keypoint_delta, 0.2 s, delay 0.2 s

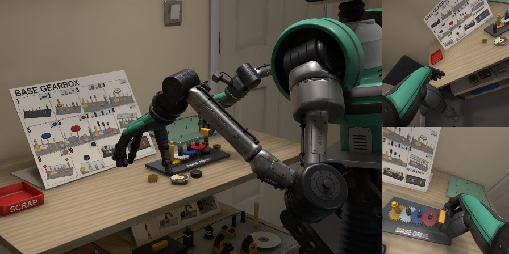R 53 481 1634, -26 95 -16, -55 -1 83, 27, tips 15 26 124, 21 71 126, 4 65 124, -13 65 121, -28 65 109. L -95 406 1099, 0 100 0, 80 0 -59, 96, tips 15 12 123, 21 -106 124, 4 -106 125, -13 -107 122, -28 -104 102. Base. Camera 580, 0 28 96, 100 0 0

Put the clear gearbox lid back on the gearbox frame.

R502509501488498511505498486t502514497i499486497m500500500r500500500l500500500 L500500500 B500500500
